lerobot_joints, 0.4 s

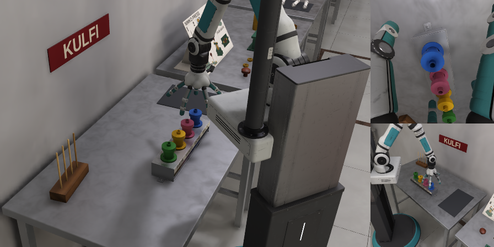R joints -14 29 128 0 23 -138, 450 98 159, 0 0 -100, -89 46 0, 158, tips 0 -90 147, 113 -37 129, 53 73 147, -52 72 147, -112 -36 130. Torso joints 811. Base. Camera -965 883 1123, 74 -39 -55, -44 -90 4
{"j1.pos": -13.9, "j2.pos": 29.0, "j3.pos": 127.7, "j4.pos": 0.0, "j5.pos": 23.2, "j6.pos": -138.4, "grip.pos": 100, "thumb_x.pos": 0.0, "thumb_y.pos": -90.3, "thumb_z.pos": 146.7, "index_x.pos": 112.8, "index_y.pos": -36.9, "index_z.pos": 129.1, "middle_x.pos": 52.9, "middle_y.pos": 72.7, "middle_z.pos": 147.0, "ring_x.pos": -52.4, "ring_y.pos": 72.5, "ring_z.pos": 146.8, "little_x.pos": -111.8, "little_y.pos": -36.1, "little_z.pos": 130.1, "t1.pos": 810.9, "forward.pos": 0.0, "left.pos": 0.0, "turn_left.pos": 0.0}

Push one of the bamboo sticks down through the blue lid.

{"j1.pos": -20.9, "j2.pos": 28.2, "j3.pos": 126.2, "j4.pos": -0.3, "j5.pos": 25.7, "j6.pos": -137.3, "grip.pos": 85, "thumb_x.pos": 0.0, "thumb_y.pos": -73.3, "thumb_z.pos": 147.0, "index_x.pos": 112.9, "index_y.pos": -37.0, "index_z.pos": 129.4, "middle_x.pos": 44.0, "middle_y.pos": 60.8, "middle_z.pos": 146.5, "ring_x.pos": -44.1, "ring_y.pos": 61.1, "ring_z.pos": 147.0, "little_x.pos": -113.1, "little_y.pos": -36.2, "little_z.pos": 129.3, "t1.pos": 810.9, "forward.pos": 0.1, "left.pos": -0.1, "turn_left.pos": 0.0}
